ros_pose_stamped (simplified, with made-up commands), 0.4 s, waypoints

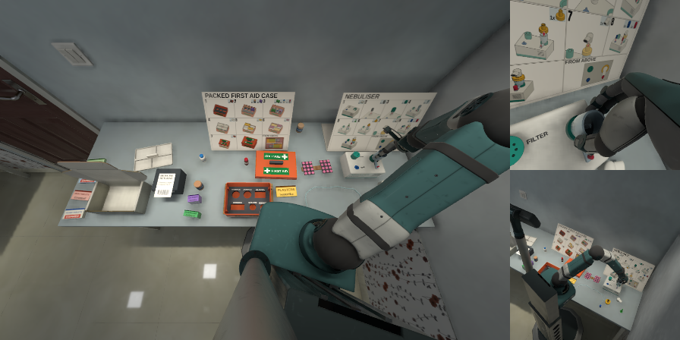R 540 -260 126, -12 21 -97, 75 -62 -22, 34, tips 16 20 124, 23 68 126, 6 69 125. Base. Camera -3 190 822, 38 12 -92, 29 -96 0
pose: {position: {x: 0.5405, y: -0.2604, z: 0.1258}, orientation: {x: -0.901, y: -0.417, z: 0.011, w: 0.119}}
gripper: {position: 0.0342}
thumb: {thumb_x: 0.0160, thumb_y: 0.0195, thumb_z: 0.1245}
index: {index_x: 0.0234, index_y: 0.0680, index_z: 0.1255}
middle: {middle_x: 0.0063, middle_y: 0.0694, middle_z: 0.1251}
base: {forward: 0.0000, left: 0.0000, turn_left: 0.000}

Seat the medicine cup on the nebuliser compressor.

pose: {position: {x: 0.5403, y: -0.2605, z: 0.1238}, orientation: {x: -0.901, y: -0.417, z: 0.012, w: 0.120}}
gripper: {position: 0.0191}
thumb: {thumb_x: 0.0165, thumb_y: 0.0365, thumb_z: 0.1205}
index: {index_x: 0.0224, index_y: 0.0590, index_z: 0.1225}
middle: {middle_x: 0.0063, middle_y: 0.0613, middle_z: 0.1220}
